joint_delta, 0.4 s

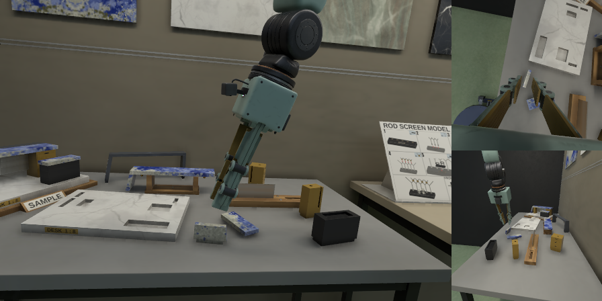R joints 44 43 128 -66 -14 21, 562 -420 960, 32 -2 -95, 2 -100 2, 32. Torso joints 266. Camera 627 94 1151, -12 -97 -19, -99 11 7

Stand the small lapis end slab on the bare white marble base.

R571531522534343529500
